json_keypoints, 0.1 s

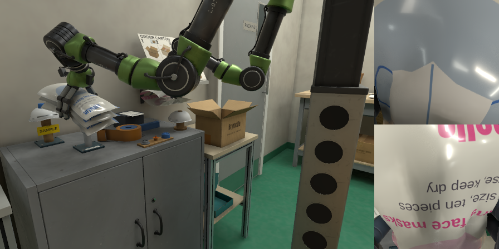R 554 -106 301, 2 17 -99, -98 20 1, 87, tips 0 -53 145, 12 52 146, -12 50 146. L 622 317 289, 24 4 -97, 14 -99 -1, 96, tips 0 57 145, 12 -55 146, -12 -56 146. Base. Camera -73 791 436, 48 -84 -25, -87 -50 -1
{"right": {"points": [551.5, -126.1, 419.1, 606.5, -116.9, 300.1, 501.6, -95.0, 301.6], "thumb": [0.0, -53.3, 145.2], "index": [11.5, 51.8, 146.1], "middle": [-11.5, 50.1, 146.3]}, "left": {"points": [593.1, 312.7, 404.9, 629.8, 260.0, 288.2, 614.0, 374.7, 288.9], "thumb": [0.0, 57.0, 144.8], "index": [11.5, -55.4, 146.2], "middle": [-11.5, -56.2, 146.2]}, "base": [0.0, 0.0, 0.000]}

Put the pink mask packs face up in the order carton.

{"right": {"points": [551.6, -127.0, 419.3, 599.2, -116.2, 300.4, 509.3, -97.3, 301.7], "thumb": [0.0, -50.5, 145.4], "index": [11.5, 48.4, 146.3], "middle": [-11.5, 48.7, 146.4]}, "left": {"points": [593.2, 311.9, 405.6, 628.9, 266.8, 288.9, 615.2, 366.5, 289.6], "thumb": [0.0, 53.1, 145.2], "index": [11.5, -52.2, 146.7], "middle": [-11.5, -52.0, 146.6]}, "base": [-21.6, -59.7, -0.023]}
